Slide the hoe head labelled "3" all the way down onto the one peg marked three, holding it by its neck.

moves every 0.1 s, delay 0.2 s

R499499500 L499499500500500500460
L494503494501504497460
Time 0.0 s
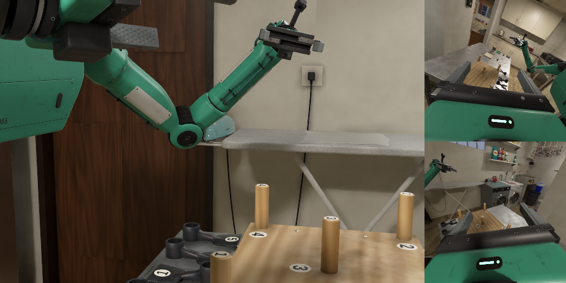C509 R496489368578507562561471426110e386546358 L544488534499507400402480500110e479545611

L486509484504509493460
L481514476506513490460
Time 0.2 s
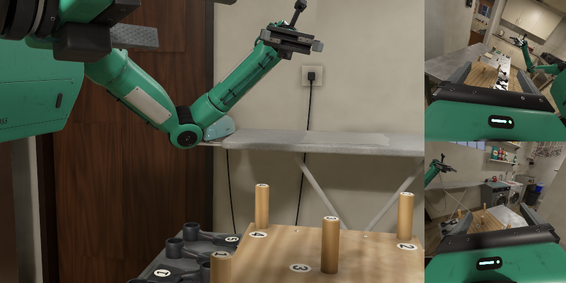C509 R496489368578507562561471426110e386545358 L544488533499507400402480500096e479545611

L479516474506515489500
L479516474506515489500
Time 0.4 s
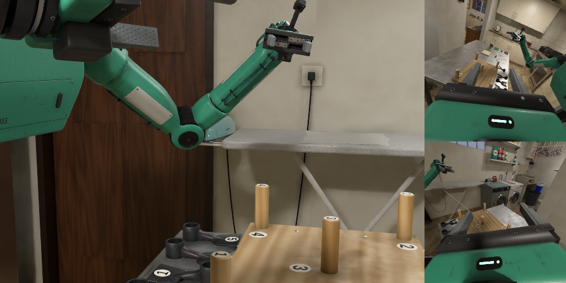C509 R496489368578507562561471426110e386545358 L541490529491511401401486507057e480546610

R498499501 L479516475506515489500
L479515475506515488500
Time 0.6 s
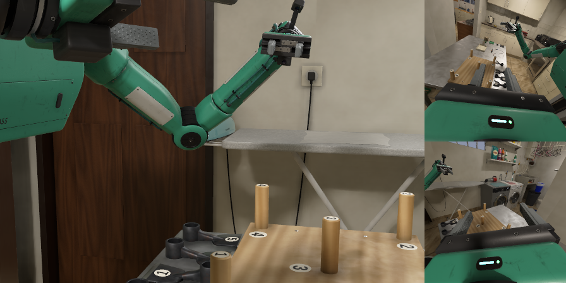C509 R496489368578507562561471426110e386545358 L536495522479517404402495520045e483546606

L480516476506515488500
L480516476506515489500
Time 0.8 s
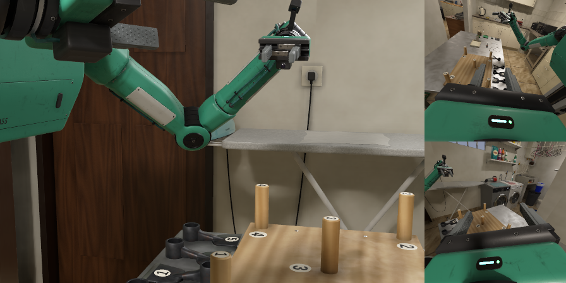C509 R496489368578507562561471426110e386545358 L531498516471524407405502531045e486545603

L481516476506515489500
L481516476506515489500
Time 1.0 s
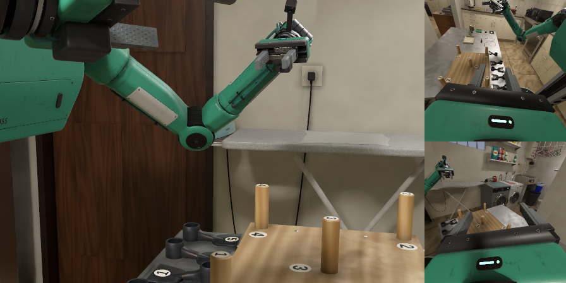C509 R496489368578507562561471426110e386545358 L528501512465529411408507539045e488545601

L481516477506515489500
L481516477506515489500
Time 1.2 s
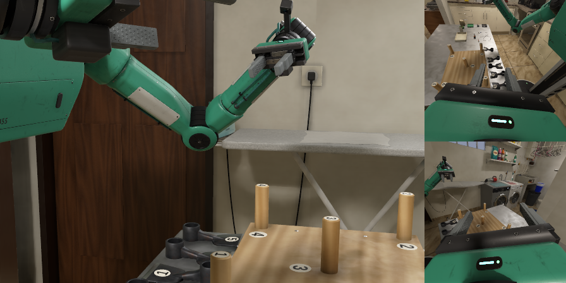C509 R496489368578507562561471426110e386545358 L525505507458536417414512549045e490544597

L481515477506514489500e515491484
L482516477506514489500e515486488
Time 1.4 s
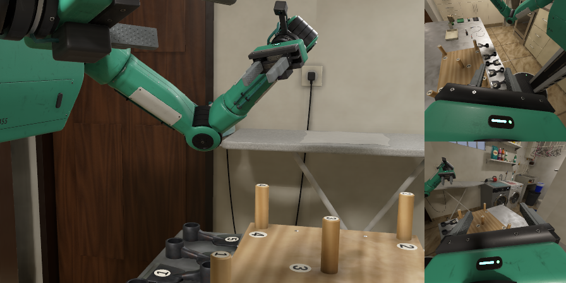C509 R496489368578507562561471426110e386545358 L521508502452543423421516559045e493544593

L482516478506515489500e517481491
L483516478506515489500e516483486
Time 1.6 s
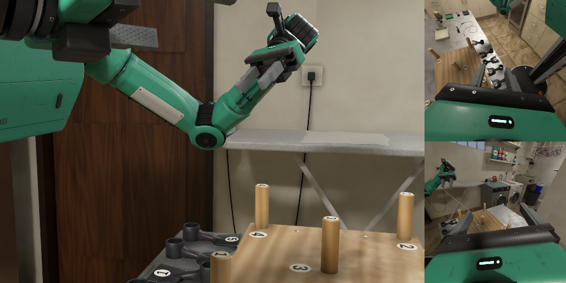C509 R496489368578507562561471426110e386546358 L516513495447552433431520570045e498541588

L483516478506514488500e516486482
L483516477505514488500e516483482
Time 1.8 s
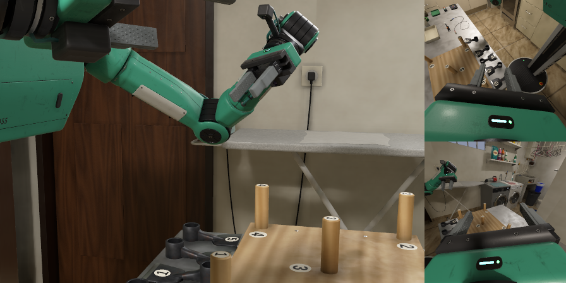C509 R496489368578507562561471426110e386545358 L514516491445558439439521576045e500538587

L483517478505515489500e516481481
L484517479506515489500e516479480
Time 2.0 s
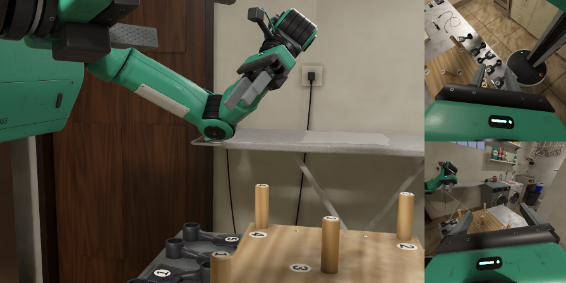C509 R496489368578507562561471426110e386545358 L510519486445565448449523583045e503535584

L485518480506514489500e515480478
L486519480506514489500e515478478
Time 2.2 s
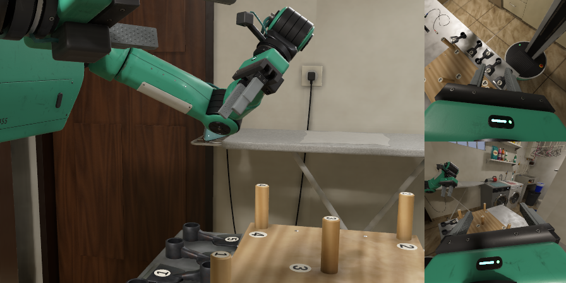C509 R496489367578507562561471426110e386545358 L506524480445573459463522590045e508529578

L486521481506515489500e512484475
L487522482505515488500e510486474
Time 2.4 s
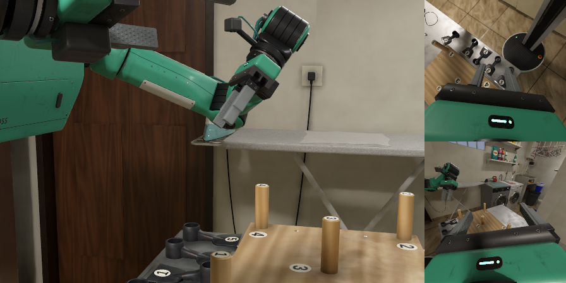C509 R496489367578507562561471426110e386545358 L504527477446577466472521594045e510527576

L487524484505514488500e509484475
L488525486506514489500e507486475
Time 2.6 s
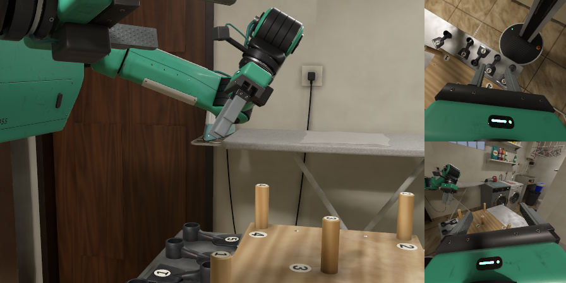C509 R496489367578507562561471426110e386546358 L500534471451584478487518597045e513522568

L489527487506515489500e507485474
L491529489506515489500e506486475
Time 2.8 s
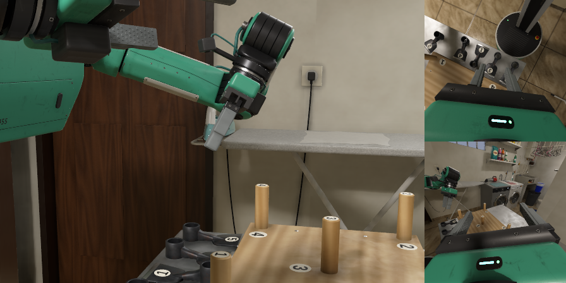C509 R496489367578507562561471426110e386545358 L498539468456589487499514599045e515519563

L493529492505514488500
L493531494505513489500
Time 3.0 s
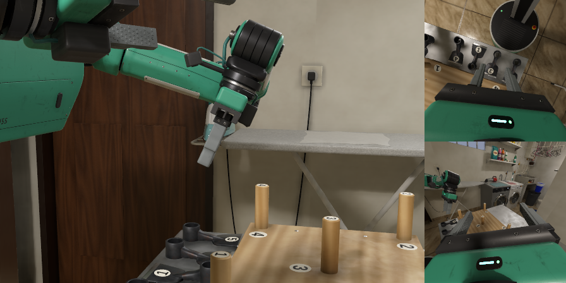C509 R496489367578507562561471426110e386545358 L496544466460592493508511599045e516517560

L494532496505512491500
L495532497503508494500
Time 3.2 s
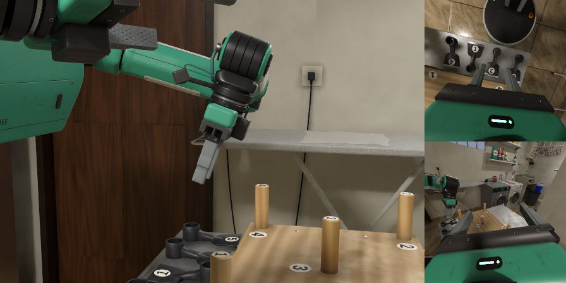C509 R496489367578507562561471426110e386546358 L495550464468595501519506598045e517515555

L495530499501504497500
L497522501
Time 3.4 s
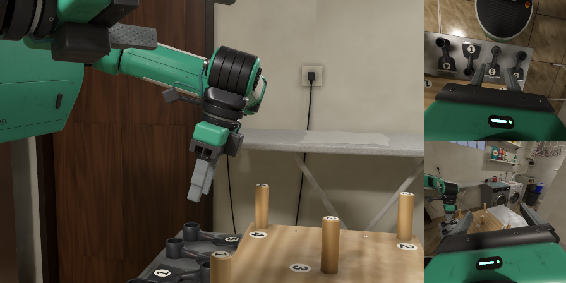C509 R496489367578507562561471426110e386546358 L494559462474596507528500596045e516517550

L498510501
hold
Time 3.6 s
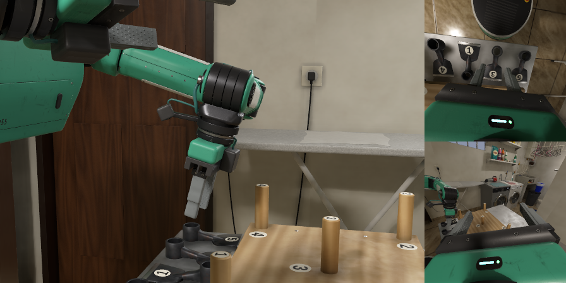C509 R496489367578507562561471426110e386546358 L493565462475597508529500596045e515519550

hold
hold
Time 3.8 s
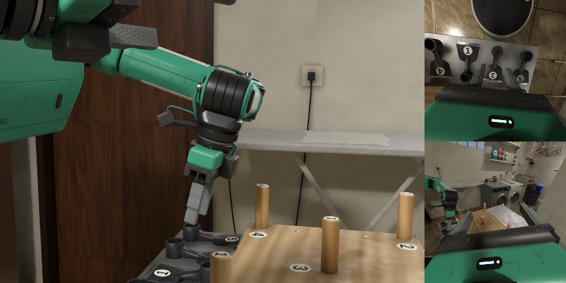C509 R496489367578507562561471426110e386546358 L493565462475597508529500596045e515520550

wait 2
L499498503
hold
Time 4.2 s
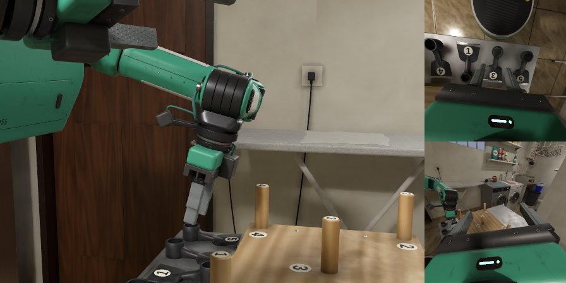C509 R496489367578507562561471426110e386546358 L493565462475597508529500596045e515520550

hold
hold
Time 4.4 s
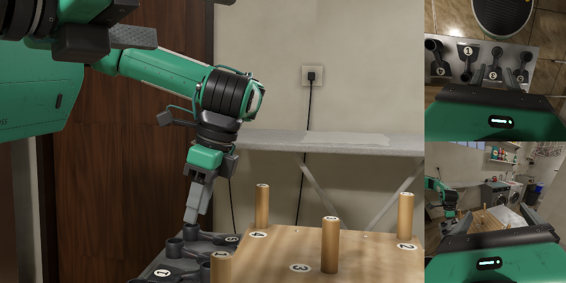C509 R496489367578507562561471426110e386546358 L493565462475597508529500596045e515520550

L498510502
L496521503
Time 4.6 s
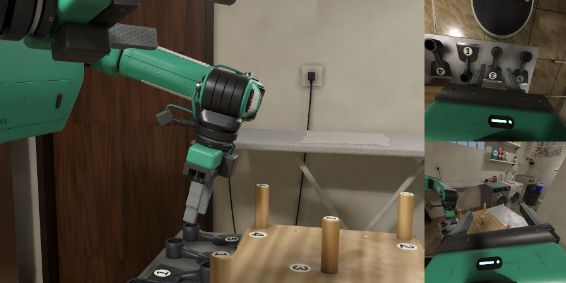C509 R496489367578507562561471426110e386546358 L493565462475597508529500596045e515520550

L495527504500499500500
L496527504
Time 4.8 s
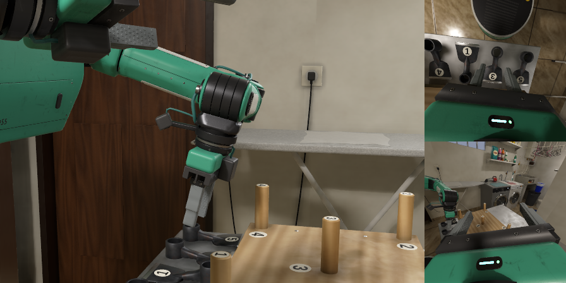C509 R496489367578507562561471426110e386546358 L492568463475597508529500596045e515520550

L497525503
L498521502
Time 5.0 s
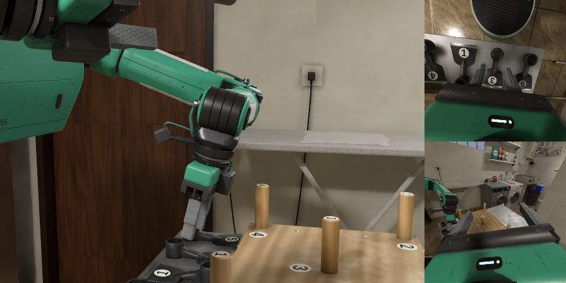C509 R496489367578507562561471426110e386546358 L491575463475597508528500596045e513525551

L498515501
L498511501
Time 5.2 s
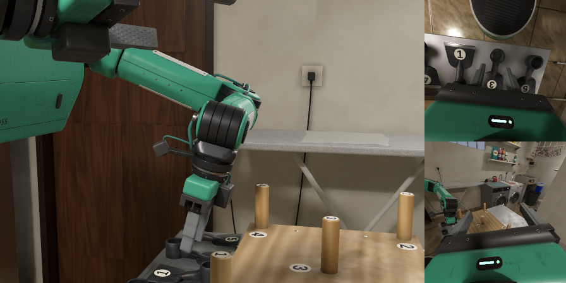C509 R496489367578507562561471426110e386546358 L491579463475597508528500596045e513526552

hold
L499501502
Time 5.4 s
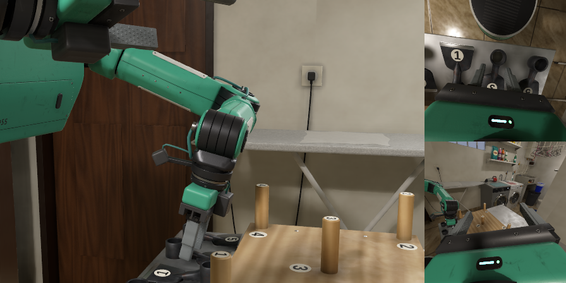C509 R496489367578507562561471426110e386546358 L491583463475597508528500596045e512528552

hold
hold
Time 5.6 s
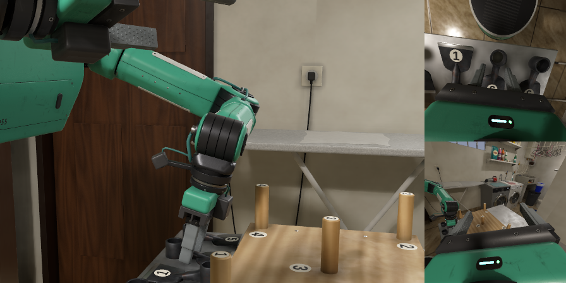C509 R496489367578507562561471426110e386546358 L491583463475597507528500596045e512528552

L499500501500500500460
L499500501500500500460
L499500501500500500465
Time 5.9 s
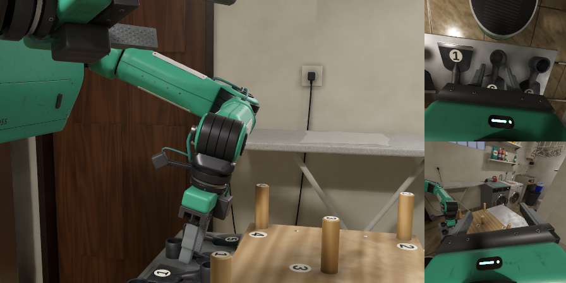C509 R496489367578507562561471426110e386546358 L491583463475597507528500596045e512528552

hold
L500498502
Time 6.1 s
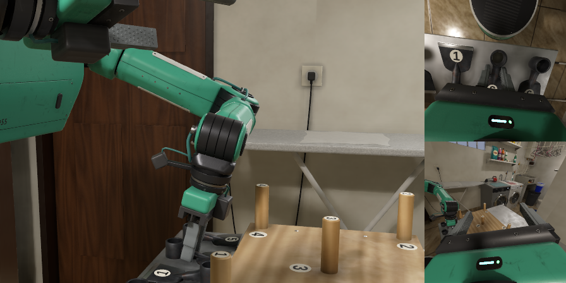C509 R496489367578507562561471426110e386546358 L490583463475597507528500596016e512528552

L499489502
L498478501
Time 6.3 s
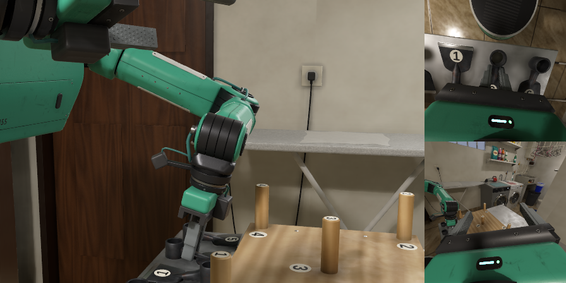C509 R496489367578507562561471426110e386546358 L490583463475597507528500596016e512528552

L497470501500496500500
L497467501500492500500
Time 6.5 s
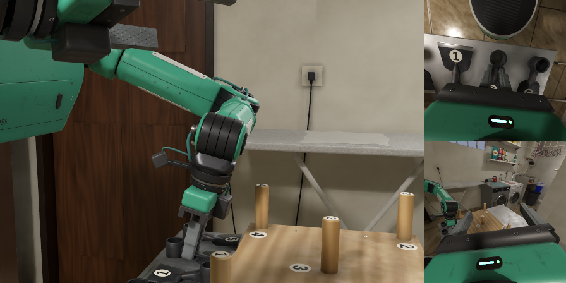C509 R496489367578507562561471426110e386546358 L490581464475597507528500596016e512526552

L499470500500488500500
L502474499500484499500
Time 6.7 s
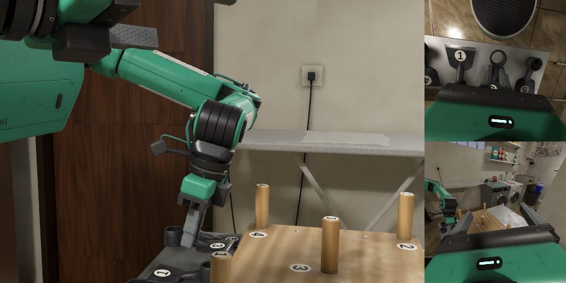C509 R496489367578507562561471426110e386546358 L490574464475597507524500597016e513524552

L504478498500482500500
L507479496499482500500
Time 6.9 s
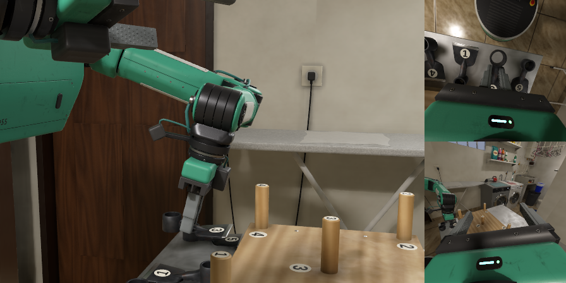C509 R496489367578507562561471426110e386546358 L490568463474597504515500599016e514522553

L511481496499482500500
L513482495500482500500
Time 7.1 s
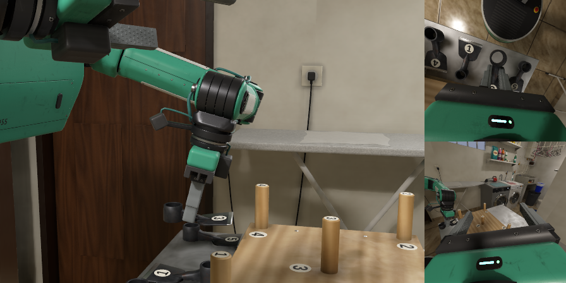C509 R496489367578507562561471426110e386546358 L491564463474597501501499600016e515521554

L514483495500481500500
L515484494500481499500
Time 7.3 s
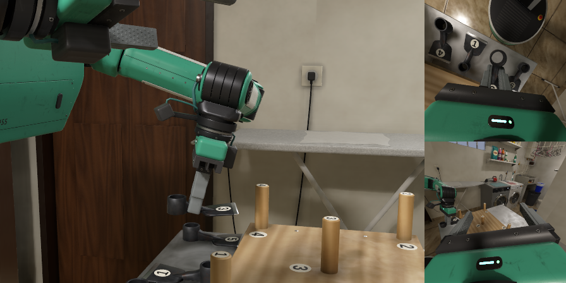C509 R496489367578507562561471426110e386546358 L494560462474597497488500599016e515519555

L516486495500482499500
L517486494499482499500
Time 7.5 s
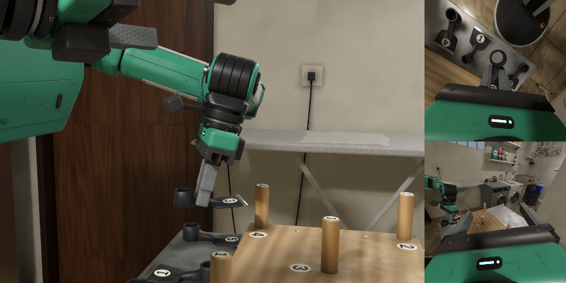C509 R496489367578507562561471426110e386546358 L496558460474597495477499597016e515519555

L518487494499482499500
L519489494500482500500
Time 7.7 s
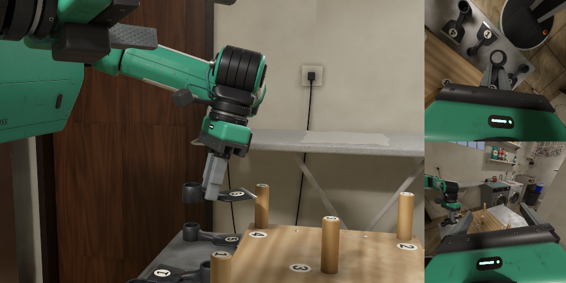C509 R496489367578507562561471426110e386546358 L500554459476597491462499592016e516517555

L519491494500482500500
L520492493499482500500
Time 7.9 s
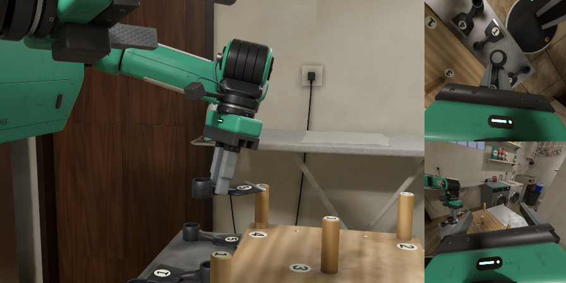C509 R496489367578507562561471426110e386546358 L503552458478597488452500588016e516516555

L520494494499482499500
L520495494500482499500
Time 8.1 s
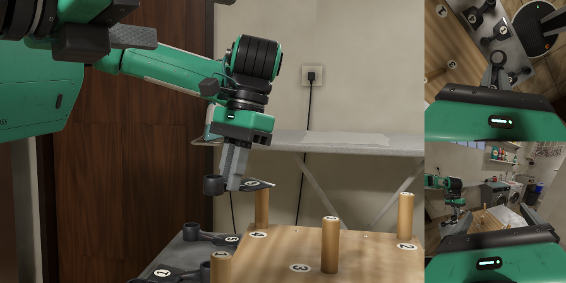C509 R496489367578507562561471426110e386546358 L508551456479597486441499581016e517515555

L521495493500481499500
L521495493500482500500
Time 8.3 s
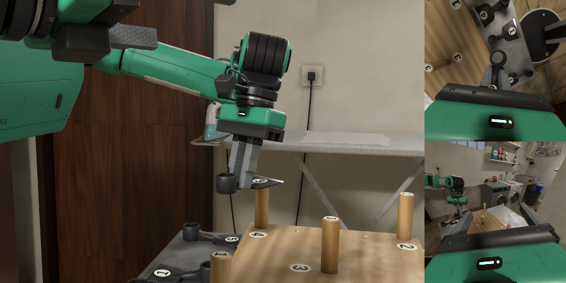C509 R496489367578507562561471426110e386546358 L513550454482597482428500570016e517514555

L521497494500482500500
L521498494499482499500
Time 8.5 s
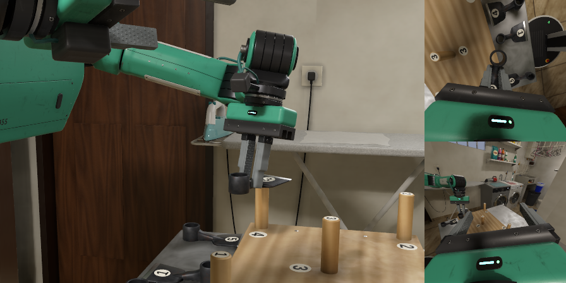C509 R496489367578507562561471426110e386546358 L517549453484597480421500562016e517514554

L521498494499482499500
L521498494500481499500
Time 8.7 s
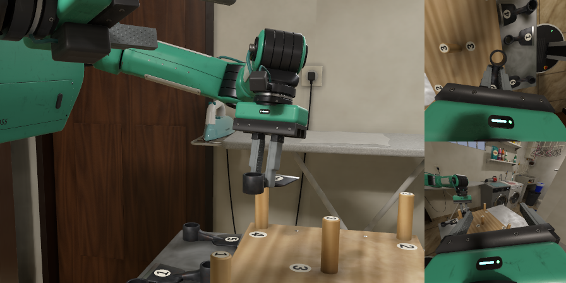C509 R496489367578507562561471426110e386546358 L521549451486597479414499551016e517514553

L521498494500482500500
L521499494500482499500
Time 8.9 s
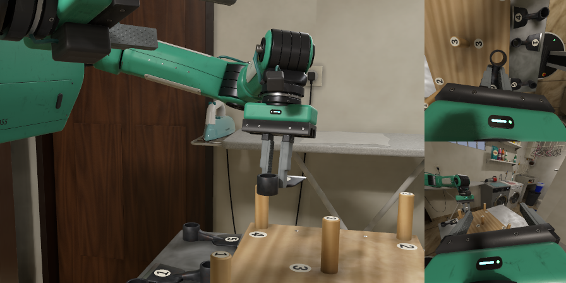C509 R496489367578507562561471426110e386546358 L527548449491597476407500536016e517513552

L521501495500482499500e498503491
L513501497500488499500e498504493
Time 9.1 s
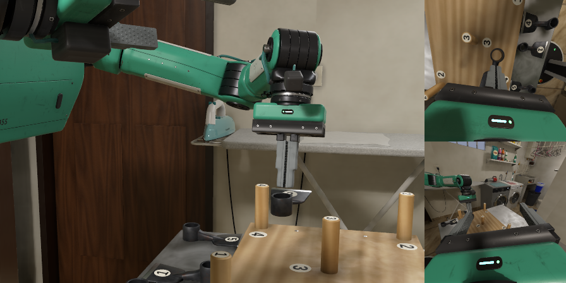C509 R496489367578507562561471426110e386546358 L531548448493597476404499526000e517513551

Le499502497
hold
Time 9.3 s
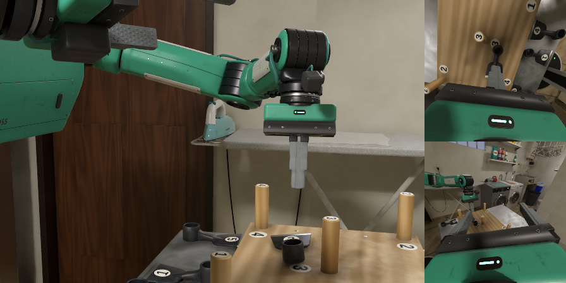C509 R496489367578507562561471426110e386545358 L535548447497597476401500513000e517513549

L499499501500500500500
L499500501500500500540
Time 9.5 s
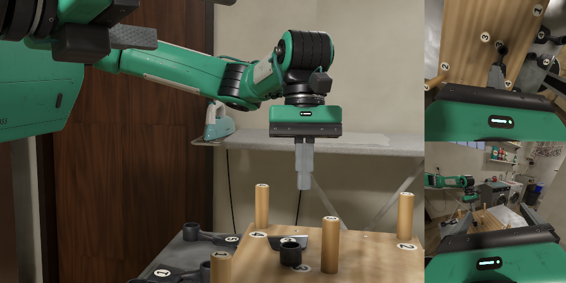C509 R496489367578507562561471426110e386546358 L537549446498597476400500509000e517513549

L496506500500500500540
L492515498499500500540
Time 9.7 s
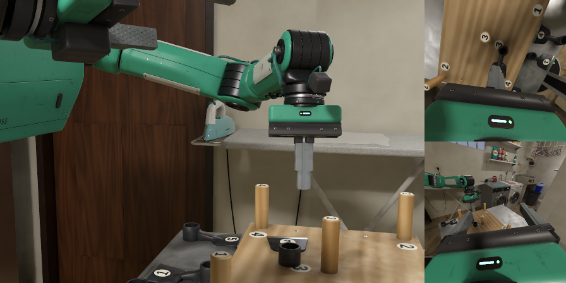C509 R496489367578507562561471426110e386546358 L537549446498597476400500509000e517513548

L490523496
L489527495499499500500
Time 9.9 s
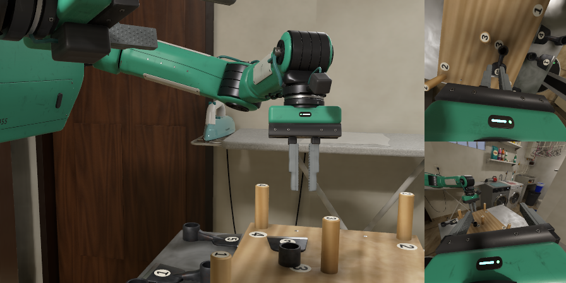C509 R496489367578507562561471426110e386545358 L536550446498597476400500509027e517514548

L490529495
L491529496
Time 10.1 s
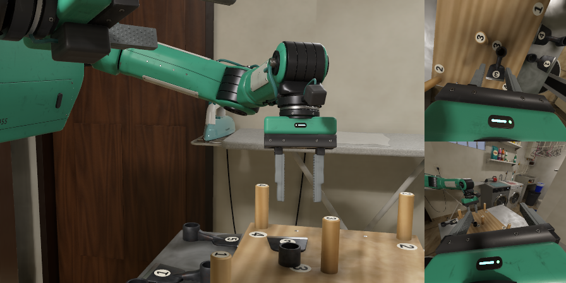C509 R496489367578507562561471426110e386545358 L534556445498597475400500509046e515518548

L494527498
L497524499
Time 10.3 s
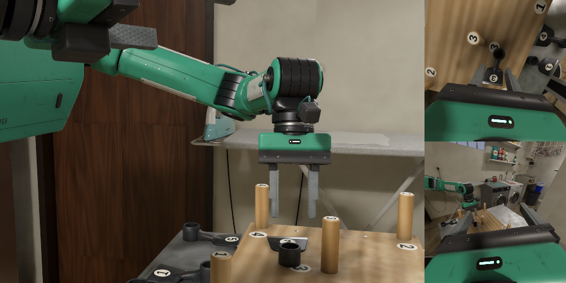C509 R496489367578507562561471426110e386545358 L532561443498597475400500508046e515520548

L499519499
L499514499
